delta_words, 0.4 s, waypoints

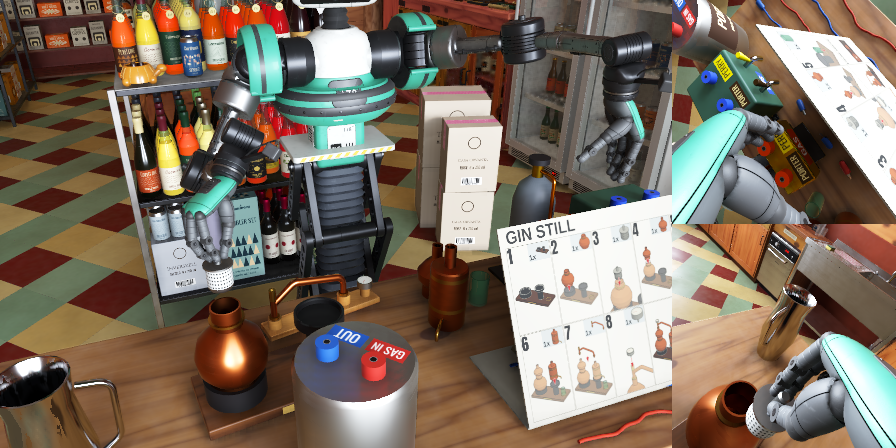R -228 504 866, 7 96 -26, -67 -15 -73, 5, tips 15 33 124, 21 52 125, 4 54 125, -12 49 122, -28 50 109. L 502 425 1027, -48 87 -10, -82 -49 -29, 96, tips 15 12 123, 21 -106 124, 4 -106 125, -13 -107 122, -28 -104 102. Base. Camera 811, -1 46 89, 100 3 0

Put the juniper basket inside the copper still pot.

R right 12 up 2 near 41 tipaway 1 ccw 1 close 5t500508498i500496498m501495497r500501500l500501500 L right 0 tipaway 0 B500500500
